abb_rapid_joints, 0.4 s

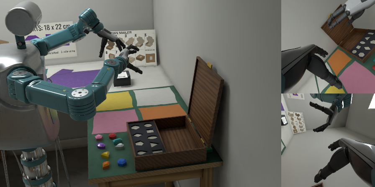R joints 90 51 -82 117 13 -17 38, 552 -58 405, 81 37 -46, 2 77 64, 96, tips 15 -12 123, 21 106 124, 4 106 125. L joints 99 37 -62 115 73 -98 58, 460 119 395, 0 0 -100, -97 24 0, 96, tips 15 12 123, 21 -106 124, 4 -106 125. Torso joints 369. Base. Camera 233 -1500 899, 20 89 -41, 97 -24 -5
T_ROB_R: MoveAbsJ [89.8,51.1,-82.1,116.7,12.9,-16.9,37.7], vmax, fine, tool0;
T_ROB_R: g_MoveTo 96.0;
T_ROB_R: Set_thumb [15.1,-12.0,123.1];
T_ROB_R: Set_index [21.2,105.7,124.2];
T_ROB_R: Set_middle [4.0,106.3,125.3];
T_ROB_L: MoveAbsJ [99.4,37.0,-62.4,115.0,72.8,-98.3,58.3], vmax, fine, tool0;
T_ROB_L: g_MoveTo 96.0;
T_ROB_L: Set_thumb [15.2,12.0,123.1];
T_ROB_L: Set_index [21.2,-105.7,124.2];
T_ROB_L: Set_middle [4.1,-106.2,125.3];
Set_torso [368.9];
Set_base [0.0,0.0,0.0];

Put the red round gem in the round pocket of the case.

T_ROB_R: MoveAbsJ [87.5,43.4,-85.4,121.5,23.2,-45.0,57.3], vmax, fine, tool0;
T_ROB_R: Set_thumb [15.0,-12.0,123.1];
T_ROB_R: Set_index [21.2,105.6,124.3];
T_ROB_L: MoveAbsJ [99.4,37.1,-62.4,115.0,72.9,-98.4,58.3], vmax, fine, tool0;
Set_base [-0.1,0.0,0.0];
